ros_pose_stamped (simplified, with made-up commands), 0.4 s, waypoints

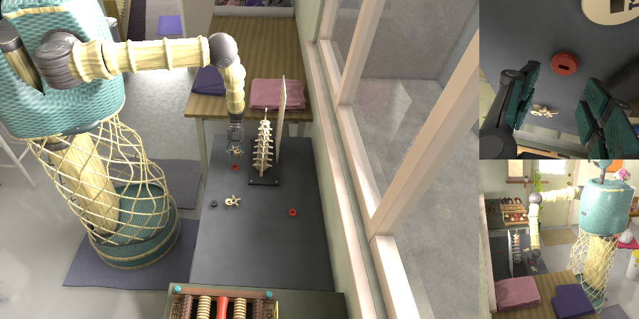R 647 -159 56, -15 -63 -76, 97 -23 0, 52. Base. Camera 462 -1223 1171, 13 68 -72, 98 -19 0
pose: {position: {x: 0.6466, y: -0.1591, z: 0.0562}, orientation: {x: 0.735, y: 0.585, z: -0.270, w: 0.212}}
gripper: {position: 0.0521}
base: {forward: 0.0000, left: 0.0000, turn_left: 0.000}

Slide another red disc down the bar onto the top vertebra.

pose: {position: {x: 0.6415, y: -0.1797, z: 0.0312}, orientation: {x: 0.733, y: 0.587, z: -0.267, w: 0.216}}
gripper: {position: 0.0271}
